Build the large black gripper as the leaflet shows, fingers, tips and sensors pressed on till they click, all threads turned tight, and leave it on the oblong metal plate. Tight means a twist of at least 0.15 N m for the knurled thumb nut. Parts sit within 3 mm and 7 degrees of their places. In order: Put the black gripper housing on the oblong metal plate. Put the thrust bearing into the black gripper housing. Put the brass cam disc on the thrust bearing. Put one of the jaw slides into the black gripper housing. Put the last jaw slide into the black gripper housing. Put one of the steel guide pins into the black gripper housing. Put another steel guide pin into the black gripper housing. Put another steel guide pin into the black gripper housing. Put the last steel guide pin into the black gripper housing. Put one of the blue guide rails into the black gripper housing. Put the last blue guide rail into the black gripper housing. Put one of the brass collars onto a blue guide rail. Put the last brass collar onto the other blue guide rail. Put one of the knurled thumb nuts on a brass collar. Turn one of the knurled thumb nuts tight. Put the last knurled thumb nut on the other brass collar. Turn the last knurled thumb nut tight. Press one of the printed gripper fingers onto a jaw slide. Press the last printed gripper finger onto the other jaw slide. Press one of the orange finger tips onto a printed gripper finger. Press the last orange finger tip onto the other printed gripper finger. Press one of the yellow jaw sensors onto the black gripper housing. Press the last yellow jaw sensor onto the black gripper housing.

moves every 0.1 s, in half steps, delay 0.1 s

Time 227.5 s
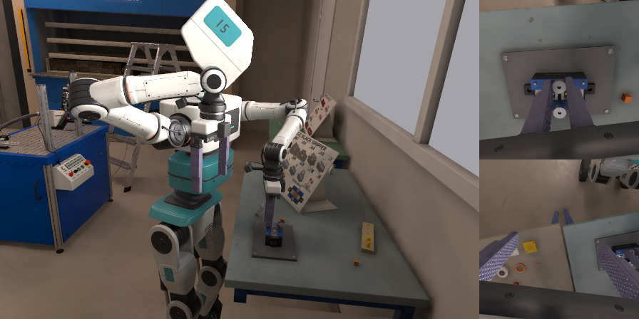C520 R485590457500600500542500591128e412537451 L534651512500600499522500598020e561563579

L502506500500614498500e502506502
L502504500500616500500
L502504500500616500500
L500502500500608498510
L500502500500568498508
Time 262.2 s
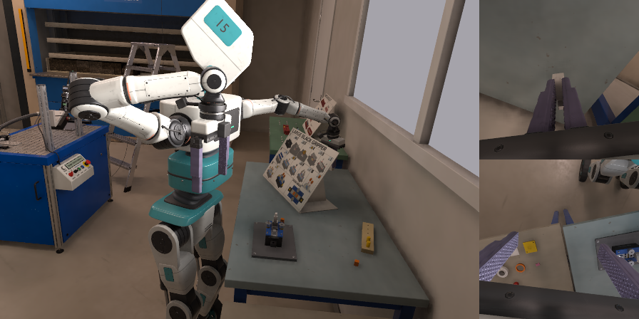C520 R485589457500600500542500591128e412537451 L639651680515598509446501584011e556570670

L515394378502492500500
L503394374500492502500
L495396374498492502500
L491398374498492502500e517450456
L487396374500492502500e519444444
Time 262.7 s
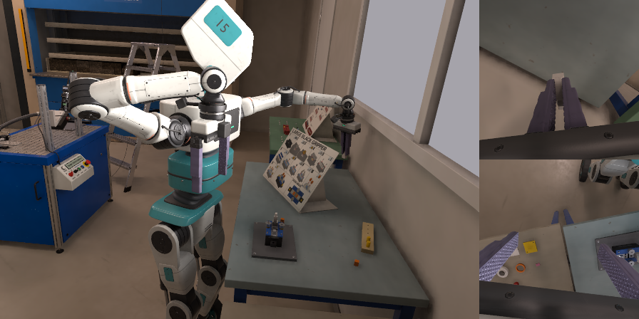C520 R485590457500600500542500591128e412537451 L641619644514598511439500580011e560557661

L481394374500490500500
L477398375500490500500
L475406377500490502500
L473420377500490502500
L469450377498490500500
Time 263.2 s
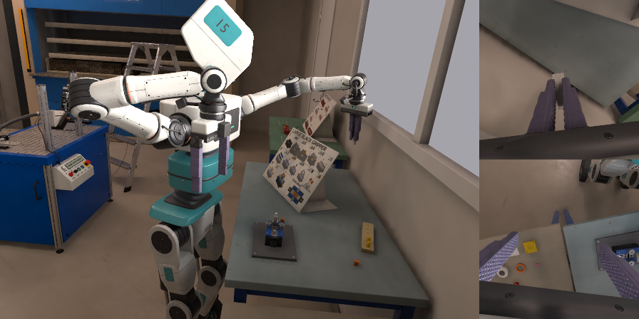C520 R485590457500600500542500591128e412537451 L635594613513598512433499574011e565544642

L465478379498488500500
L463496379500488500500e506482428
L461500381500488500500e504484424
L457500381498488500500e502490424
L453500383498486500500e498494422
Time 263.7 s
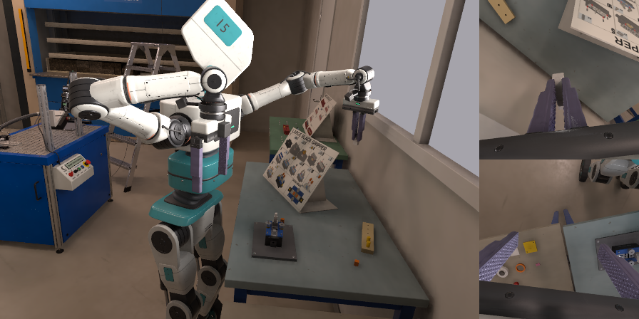C520 R485590457500600500542500591128e412537451 L625590580512598514425500566011e566539621

L449500385498486500500e494494418
L447502387500486500500
L441502389500486500500
L437500390498486500500
L430500394498484500500
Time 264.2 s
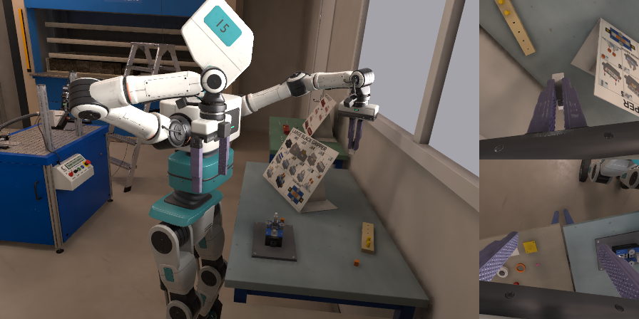C520 R485590457500600500542500591128e412537451 L609590548510598515416500555011e562539598

L426508398500484500500
L420534404500484500500
L414560408498484500500
L410580416498482500500
L404590422500482500500
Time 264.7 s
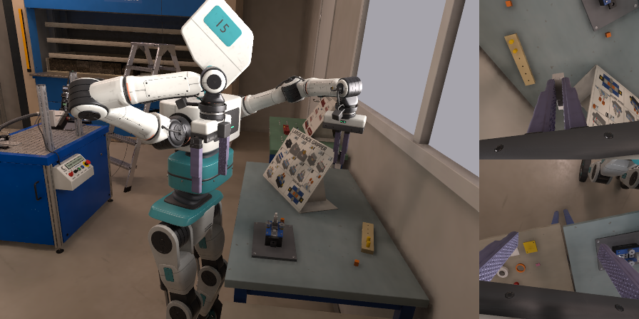C520 R485590457500600500542500591128e412537451 L587599522507598516409500541011e555544579

L394596429500482502500e479530457
L387596441498480502500
L383594455498480500500
L383596469498480500500
L388596481498482500500
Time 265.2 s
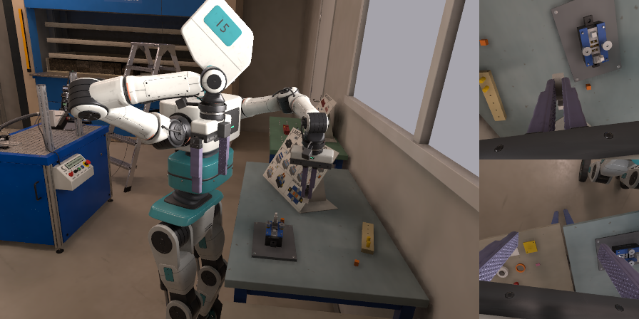C520 R485590457500600500542500591128e412537451 L556625506504598518403500523011e550552568

L402592492498484502500e496544480
L438572499500490502500e502550488
L476550499e506544496
L494530500e506530500
L500514500498498500500e506518500
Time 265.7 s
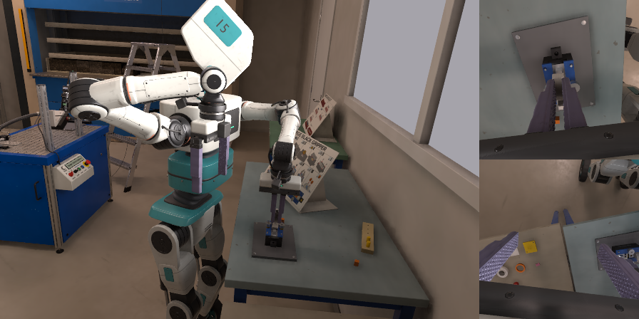C520 R485589457500600500542500591128e412537451 L539645504502598518401500514011e550563565

Le504506502
hold
hold
hold
hold
L500500500
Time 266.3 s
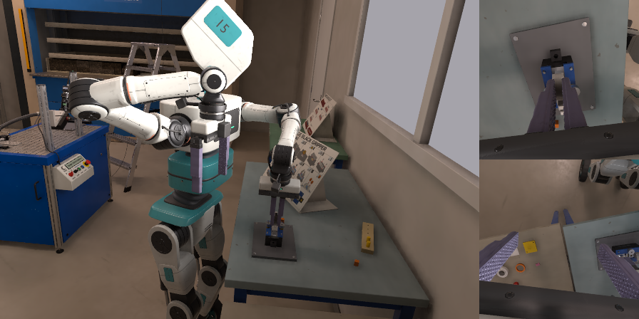C520 R485590457500600500542500591128e412537451 L539646504502598517401500513011e550564565

L500504500
L500506500502502498500
L500508500
L498510500500500500500
L500510500
L500510500
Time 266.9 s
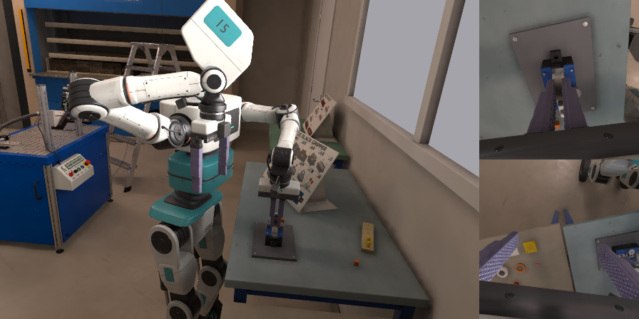C520 R485590457500600500542500591128e412537451 L539648504503598518401500513011e550565565

L500510500
L500510500
L500508500
L500508500e502516498
L500510500e504524500
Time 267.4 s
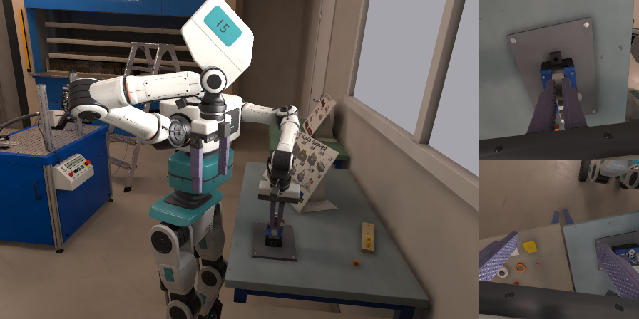C520 R485590457500600500542500591128e412537451 L539651504503598518401500514011e550568564

L500512500e504520502
L500516500e502516500
L500518500
L500520500
L500522500
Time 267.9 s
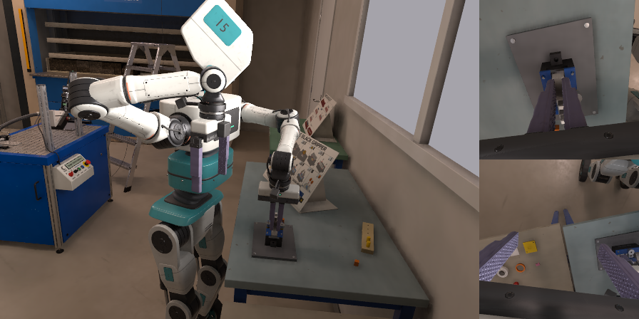C520 R485589458500600500542500591128e412537451 L539651504503598518401500513011e550570565

L502500498
L500500500
hold
hold
L500500500
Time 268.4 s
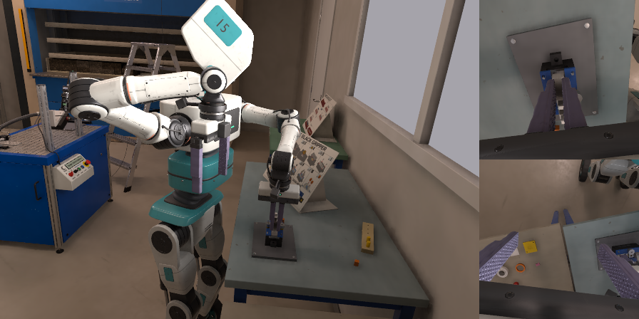C520 R485590457500600500542500591128e412537451 L539651504503598518401500514011e550570565

hold
L500500500500500500510
L500498502500500500508
hold
hold
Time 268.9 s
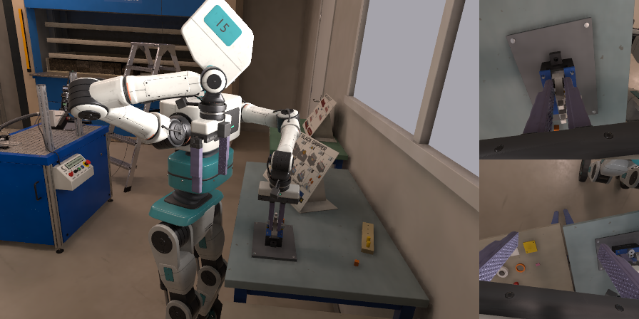C520 R485590457500600500542500591128e412537451 L539651505502598518401500514021e551570565

hold
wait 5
L498502500
L498504500
hold
hold
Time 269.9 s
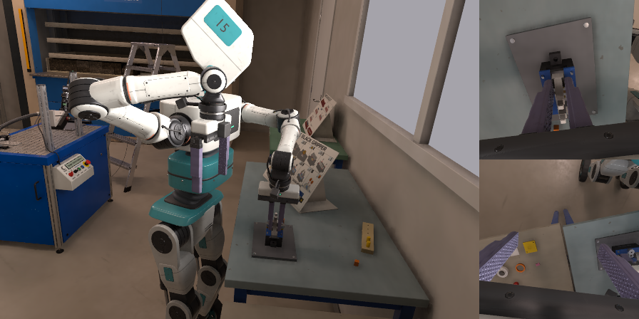C520 R485590457500600500542500591128e412537451 L538651504502598518401500514019e551570565

L500478500
L500452500
L502428500
L504420508500500500511
L511446534496504500500
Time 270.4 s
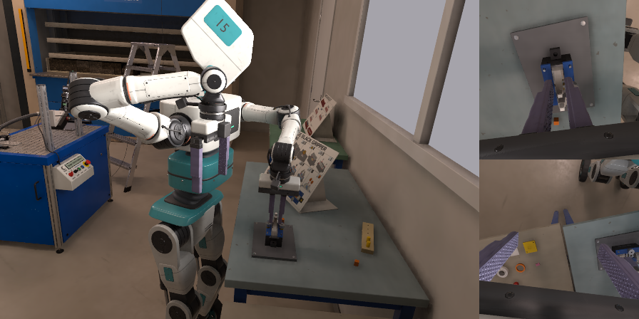C520 R485590457500600500542500591128e412537451 L539639505503598517401500514019e551562567

L520488564492506502500
L532538595490508504500
L537574613488508504500
L537594621486510504500
L533594617488510504500
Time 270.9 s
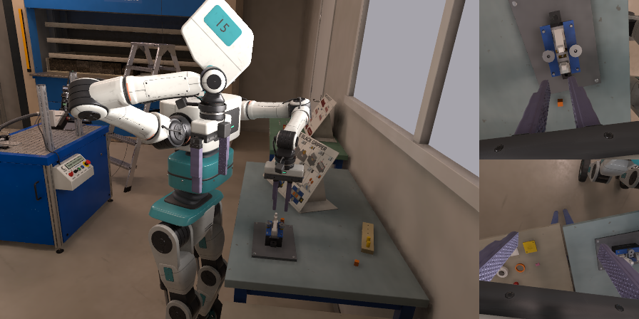C520 R485590457500600500542500591128e412537451 L546645527502600507402501520030e570565596

L526576595490508504500
L518554566494504504500
L509528534498502502500
L502508510
hold
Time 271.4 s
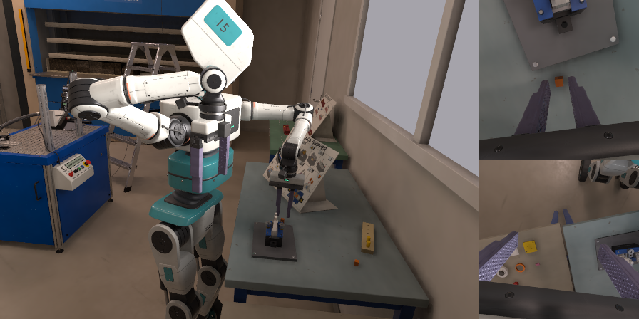C520 R485590457500600500542500591128e412537451 L552661546500600500403500525030e574571615

L500500500
hold
hold
L500514500500504500500
L502526500500508500500
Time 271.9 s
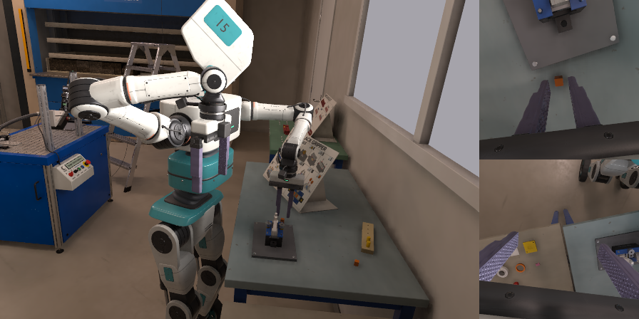C520 R485590457500600500542500591128e412537451 L552663546500600500404500527030e574572614

L500532502
L500528500
L500516500
L500506500
hold
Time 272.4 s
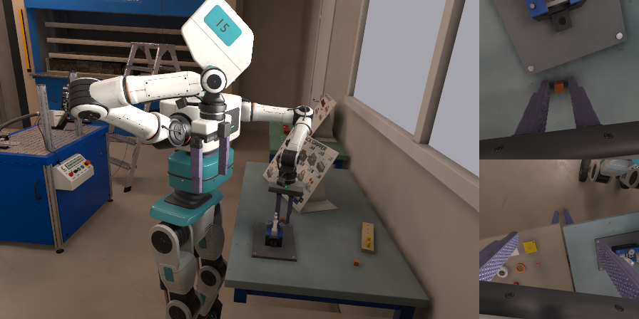C520 R485590457500600500542500591128e412537451 L552667546500600500404500529030e574575613

L500500500500500500470
hold
hold
hold
hold
hold
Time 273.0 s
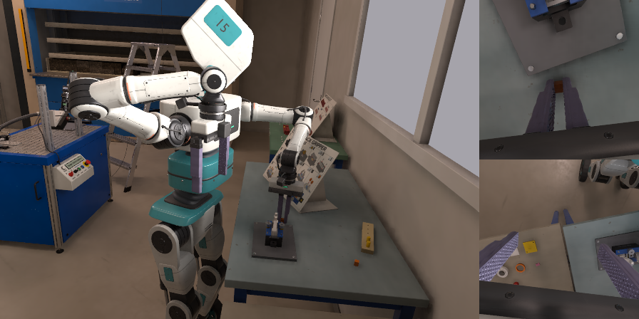C520 R485590457500600500542500591128e412537451 L552667546500600500404500529013e574575613

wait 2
L500482498
L496460492500498500500
L487434466500494500500e497462472
L477416437500492500500e491452442
L470408415502488500500
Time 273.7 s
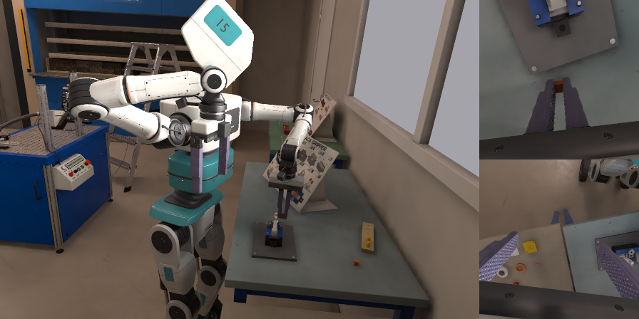C520 R485589457500600500542500591128e412537451 L550657541500600500403500526013e573567607

L464408403500486500500
L462420405500488500500
L466442415500488500500
L479480444
L491512472498496500500
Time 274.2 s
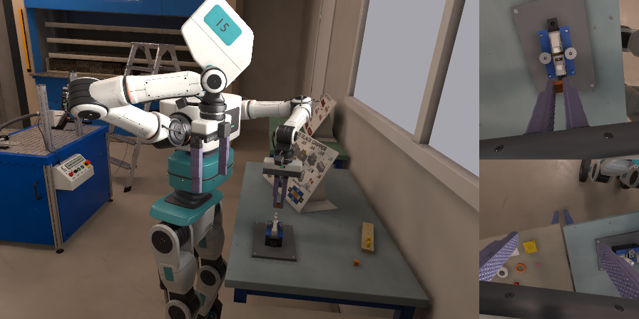C520 R485590457500600500542500591128e412537451 L541636517500600501401500514013e565560586

L498518490
L500512498
hold
hold
hold
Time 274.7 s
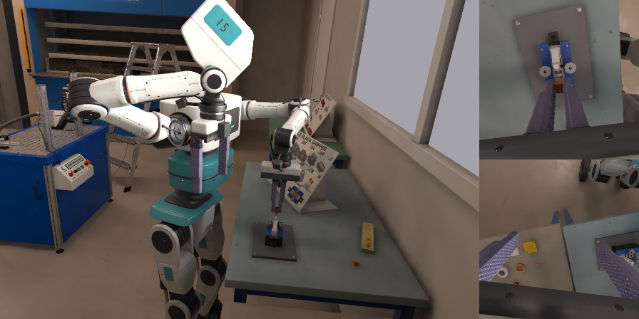C520 R485590457500600500542500591128e412537451 L540639515500600500401500513013e565562585

L502502500
L500504500498500500500
L500506498
L500510500
L500512500
L500510500
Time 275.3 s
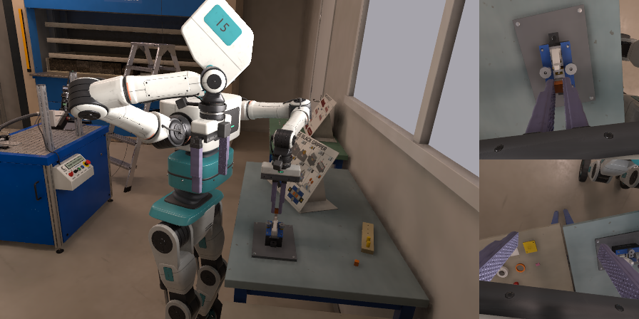C520 R485590457500600500542500591128e412537451 L540641515500600499401500513013e565563585

L500512500
L500514500
L500516502
L500516502
L500518502
